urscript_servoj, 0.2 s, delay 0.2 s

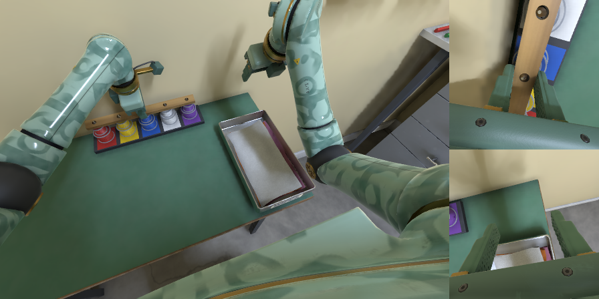R joints 41 13 -4 112 134 147 129, 562 -276 170, 50 -1 -87, -1 -100 0, 65. L joints 70 6 -54 65 76 -113 -9, 625 63 86, 25 0 -97, -97 0 -25, 25. Torso joints 302. Base. Head -20 57. Camera 146 -24 524, 51 -19 -84, -35 -94 0
servoj([0.7178, 0.2311, -0.0675, 1.9464, 2.3459, 2.5728, 2.2588]) # right
rq_move(105) # right
servoj([1.2148, 0.1013, -0.9502, 1.1299, 1.3325, -1.9664, -0.1615]) # left
rq_move(196) # left
set_torso([0.302])
set_base([0.000, 0.000, 0.0000])
set_head([-0.3533, 1.0007])

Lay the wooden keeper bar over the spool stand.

servoj([1.2087, 0.1110, -0.9491, 1.1496, 1.3295, -1.9644, -0.1572]) # left
rq_move(161) # left
set_base([0.000, 0.000, 0.0001])
set_head([-0.3543, 1.0006])
